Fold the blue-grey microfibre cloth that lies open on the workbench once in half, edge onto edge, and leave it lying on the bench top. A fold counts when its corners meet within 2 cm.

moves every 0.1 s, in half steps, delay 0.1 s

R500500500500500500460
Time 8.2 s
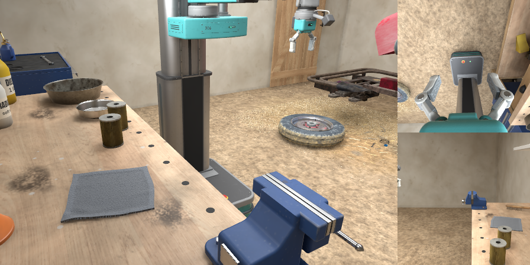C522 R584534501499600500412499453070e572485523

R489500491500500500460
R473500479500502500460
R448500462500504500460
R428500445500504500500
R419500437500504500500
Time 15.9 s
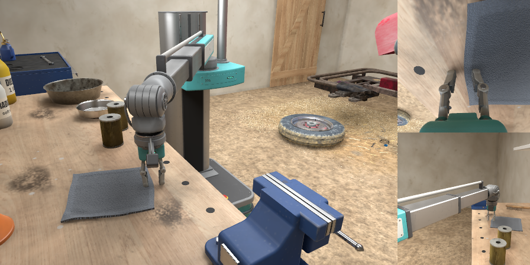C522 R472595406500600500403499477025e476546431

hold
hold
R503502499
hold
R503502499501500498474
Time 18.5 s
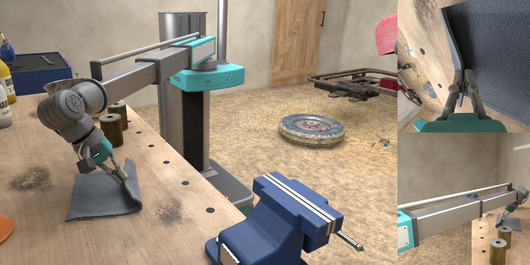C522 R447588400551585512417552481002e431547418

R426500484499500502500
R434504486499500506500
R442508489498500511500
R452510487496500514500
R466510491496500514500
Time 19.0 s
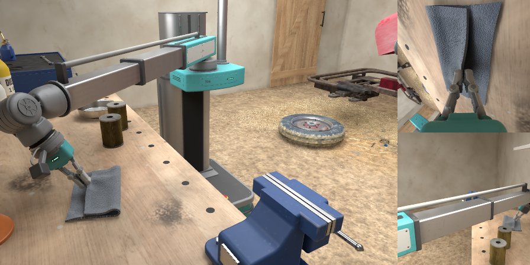C522 R430590396546588510414547480002e418547414

R474510494496500514500
R481508496496500514500
R489506498498500511500
hold
hold
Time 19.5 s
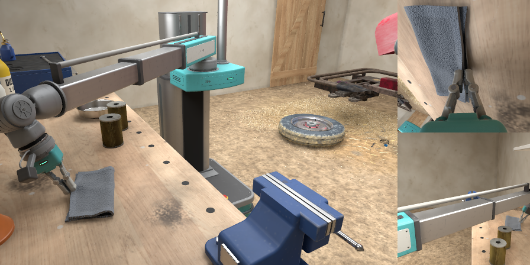C522 R426592395537593509410538479002e418546414

hold
R500500500500500500530
hold
hold
hold
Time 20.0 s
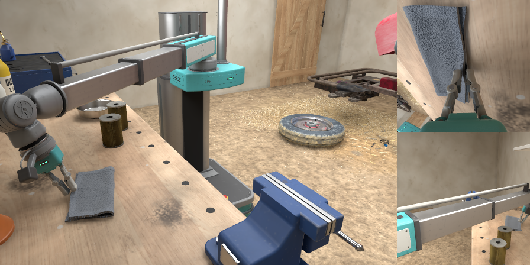C522 R426592395537593509410538479012e418546414

hold
hold
hold
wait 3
R499496502
R499486502e499486502
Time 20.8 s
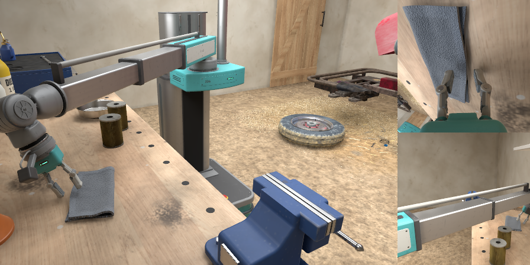C522 R426592395537593509410538479032e418546414

R500470500e500470500
R500454500e498460499
R500442500e496454500
R500440500e496454500
R500444500e498456499
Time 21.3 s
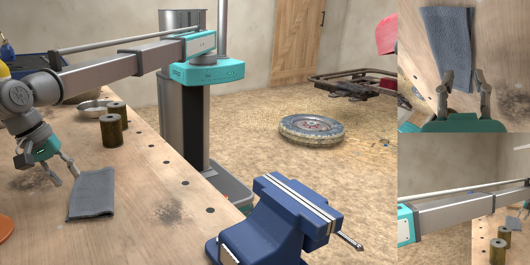C522 R426582395538592509410539479032e417536414

R500446500e500456500
R500444500e500456500
R500446500e500456500
R500454500e503456502
R500468500e506466501
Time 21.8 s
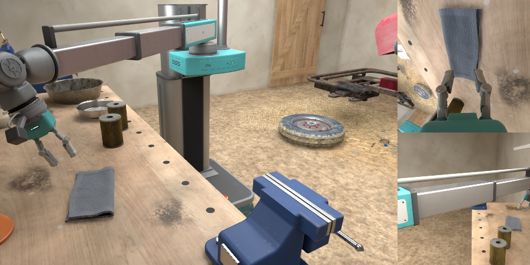C522 R426568395537592509410538479032e418523414

hold
hold
hold
hold
hold
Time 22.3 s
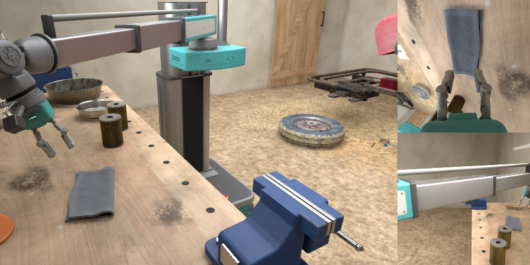C522 R426567395537593509410538479032e418522414

hold
hold
hold
hold
hold
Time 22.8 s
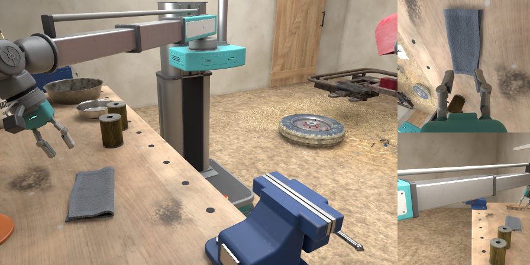C522 R426567395537593509410538479032e418522414

hold
hold
hold
hold
hold
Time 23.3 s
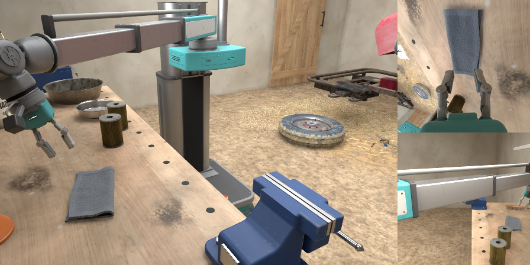C522 R426567395537593509410538479032e418522414

done
